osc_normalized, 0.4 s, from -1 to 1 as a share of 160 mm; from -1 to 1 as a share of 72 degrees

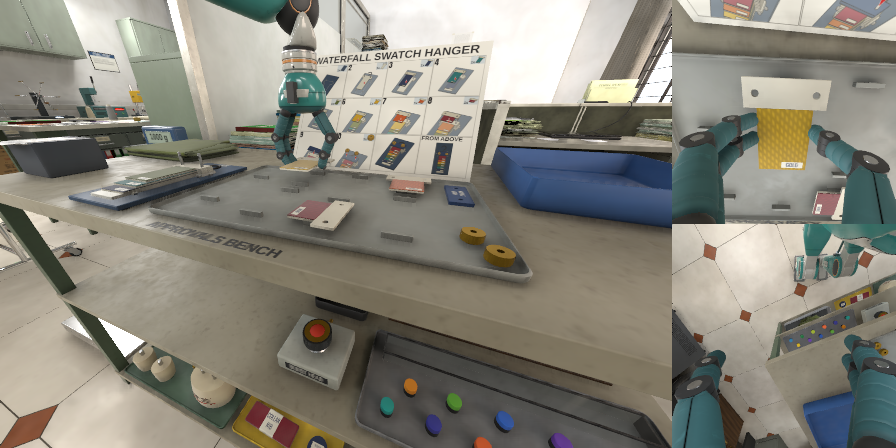R 286 -240 256, 0 -1 -100, 0 100 -1, 126, tips 0 -75 146, 12 74 147, -12 74 147. L 466 417 46, 0 -1 -100, 38 -93 1, 53, tips 0 35 145, 12 -35 146, -12 -35 146. Base. Camera 161 61 137, 66 60 -45, 67 -74 0

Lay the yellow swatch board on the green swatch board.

[0.000, 0.000, 0.000, 0.000, 0.000, 0.000, -1.00, 0.000, 0.000, 0.000, 0.000, 0.000, 0.000, 0.000, 0.000, 0.000, -0.261, 0.274, 0.205, 0.005, 0.001, -0.009, 0.40, 0.000, 0.000, 0.000, 0.000, 0.000, 0.000, 0.000, 0.000, 0.000, 0.000, 0.000, 0.000]
